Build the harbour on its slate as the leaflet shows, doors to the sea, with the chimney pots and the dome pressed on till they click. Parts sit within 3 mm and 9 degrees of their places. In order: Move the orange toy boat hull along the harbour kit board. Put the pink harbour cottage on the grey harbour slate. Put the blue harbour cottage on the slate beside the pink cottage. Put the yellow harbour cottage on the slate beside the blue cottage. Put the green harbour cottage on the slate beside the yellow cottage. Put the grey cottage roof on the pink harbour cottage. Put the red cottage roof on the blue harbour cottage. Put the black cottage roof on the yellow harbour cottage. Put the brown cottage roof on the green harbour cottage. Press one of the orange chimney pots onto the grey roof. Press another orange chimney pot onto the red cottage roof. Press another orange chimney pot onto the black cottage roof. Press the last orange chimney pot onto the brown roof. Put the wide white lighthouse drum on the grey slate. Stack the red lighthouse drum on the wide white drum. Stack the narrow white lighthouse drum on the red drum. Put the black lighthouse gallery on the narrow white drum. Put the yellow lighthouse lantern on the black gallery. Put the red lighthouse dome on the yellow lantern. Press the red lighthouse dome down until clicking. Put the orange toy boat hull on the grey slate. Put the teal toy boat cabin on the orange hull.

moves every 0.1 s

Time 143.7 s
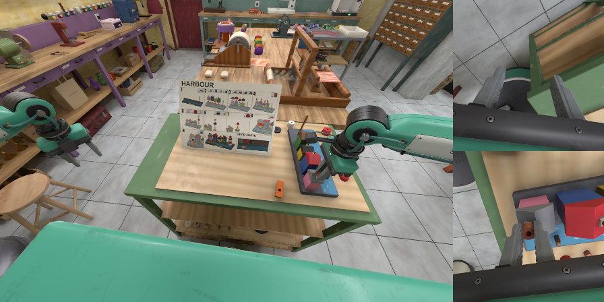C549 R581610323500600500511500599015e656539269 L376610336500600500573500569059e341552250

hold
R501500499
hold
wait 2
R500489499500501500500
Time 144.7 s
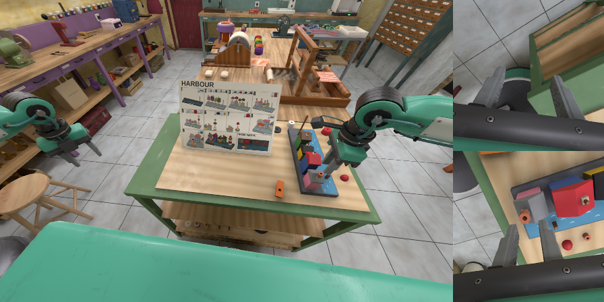C549 R583598325502600500527500596027e656534269 L376610336500600500573500569059e341552250

R508479516499518498500
R511484520499518498500
R512489522499518498500
R512493524499518499500
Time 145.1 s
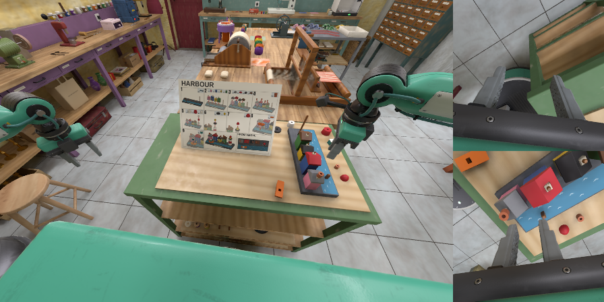C549 R587592334504600497552500585027e654531272 L376610336500600500573500569059e341552250

R513497525499518499500e493493511
R513498525499518498500
R513498524500518498500
R513500524499518498500
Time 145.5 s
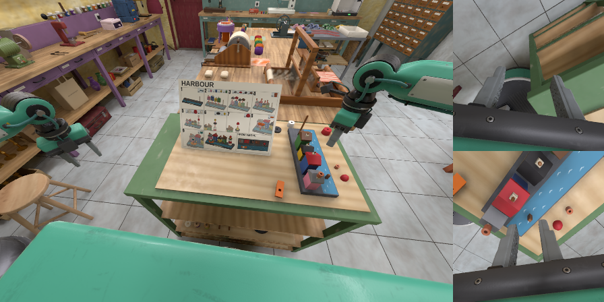C549 R592591345505600494574500567027e651529277 L376610336500600500573500569059e341552249

R513500525499518499500
R512499526499518499500
R512499525499518499500
R512499525499518499500
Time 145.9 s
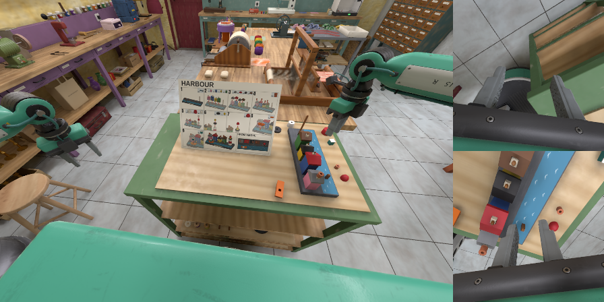C549 R597592357504599490590501545027e647528283 L376610336500600500573500569059e341552249

R511499525499518499500
R510499526499518499500
R508500526498518499503e484497520
R505500526498518499500
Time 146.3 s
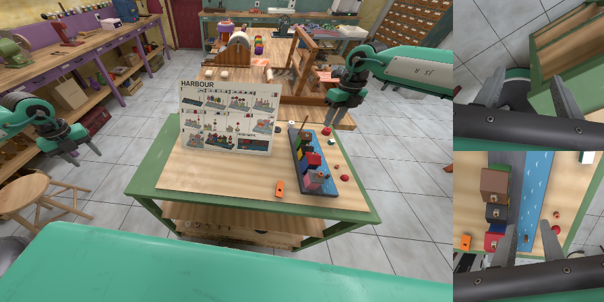C549 R601592368502599486598500518030e641528291 L376610336500600500573500569059e341552249

R502498528499518499500
R499499527499518500500
R497499527499518500500
R494499527499518500500
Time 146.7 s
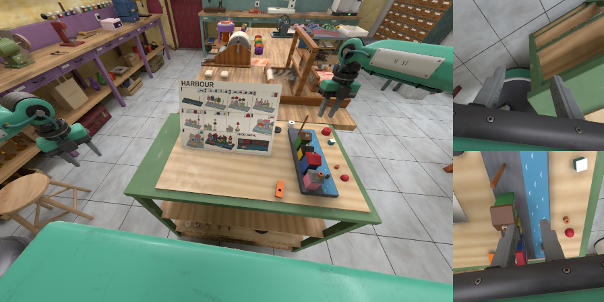C549 R600591379499599484600500494030e633529300 L376610336500600500573500569059e341552249

R491499526499518500500
R488500524498518500500
R485499523498518500500
R482499522499518500500
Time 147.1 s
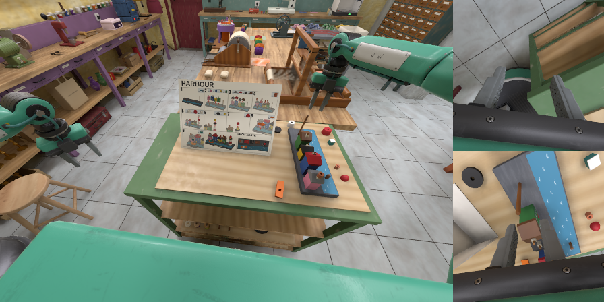C549 R594591392493598481593499464030e622531310 L376610336500600500573500569059e341552249

R481499521499518501500
R480499519499518501500
R478499518499518501503
R477499517499518501500
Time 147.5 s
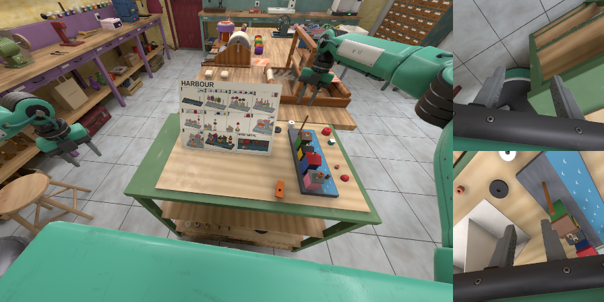C549 R584591400487598482580500439033e611533317 L376610336500600500573500569059e342552249

R477500516499518501500
R477500517499518501500
R477502517499518502500
R476504516499518502500
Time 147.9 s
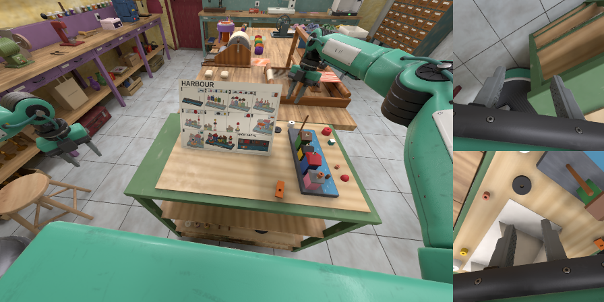C549 R575592407481597484563499422033e599537323 L376610336500600500573500569059e342552249

R477505516500518502500
R478508516500518501500
R479510515500518502500
R479513514500518502500
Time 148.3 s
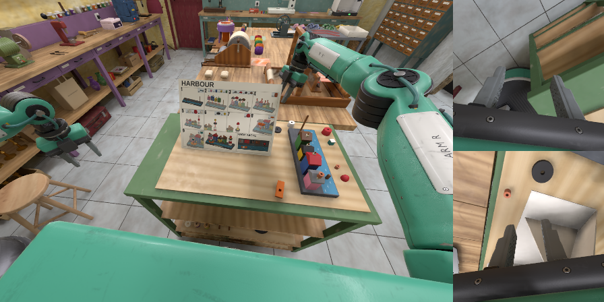C549 R563596416474596490536500407033e588542327 L376610336500600500573500569059e342552249

R482516513500518502500
R484519511500518502500
R486521510500519502500
R489523508500519502500
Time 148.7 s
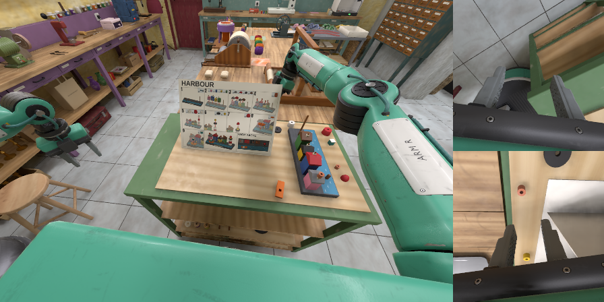C549 R557604421471596496512500401033e581548329 L376610336500600500573500569059e342552249

R491525506500518502500
R493527504500518502500
R496525502500517502500
R499515500501511502500
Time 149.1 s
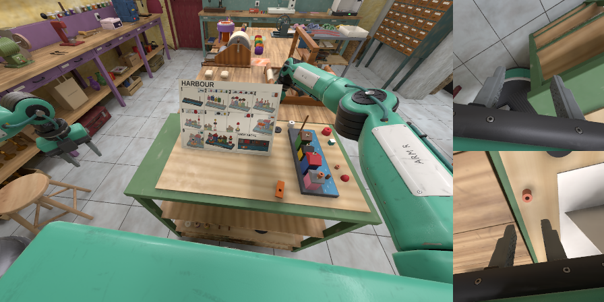C549 R553617424468595505483499402033e584553329 L376610336500600500573500569059e342552249

hold
R501499498500500500500
R500498498
hold
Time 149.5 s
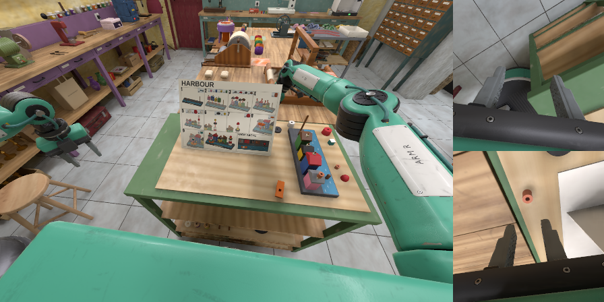C549 R553617424468595506482499402033e585554329 L376610336500600500573500569059e342552249

hold
hold
R501498497
R501498497
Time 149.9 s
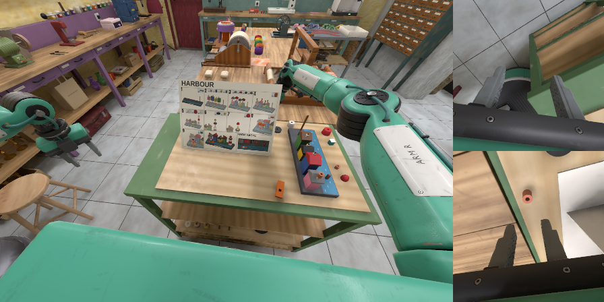C549 R553617424468595506482500402033e585553329 L376610336500600500573500569059e342552249

hold
R501499497
hold
hold
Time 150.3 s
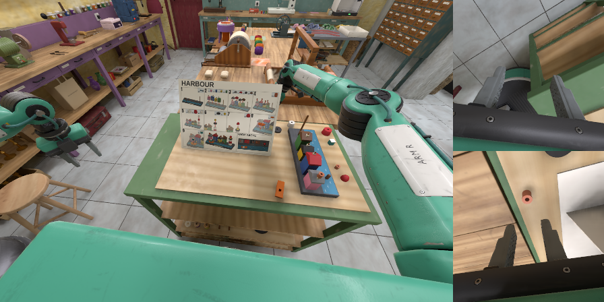C549 R553617424468595506482500402033e586553329 L376610336500600500573500569059e342552249

R500509499501506501500
R499518499501512501500
R500519499500511501500
R501513499500507501500e498504501
